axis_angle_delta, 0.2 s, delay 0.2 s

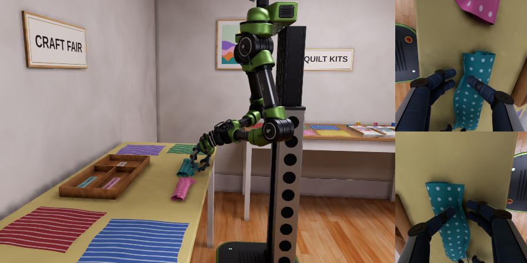R 343 -83 837, 41 0 -91, -91 3 -41, 20, tips 0 -19 145, 12 18 147, -12 18 146. L 344 76 837, 41 0 -91, 91 -1 41, 20, tips 0 19 146, 12 -18 147, -12 -18 147. Base. Camera 229 1702 1326, 7 -98 -18, -100 -7 1

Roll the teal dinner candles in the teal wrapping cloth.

right position: 1.1 -1.7 2.9; rotation: 0.07 0.98 -0.18 7.5; gripper: 2.2; thumb: 0.0 -0.1 0.0; index: 0.0 0.1 0.0; middle: 0.0 0.0 0.0
left position: 0.4 -0.3 1.5; rotation: -0.04 1.00 -0.01 4.3; gripper: 6.9; thumb: 0.0 2.6 0.0; index: 0.0 -2.6 0.0; middle: 0.0 -2.6 0.0
base: 0.0 0.0 0.0
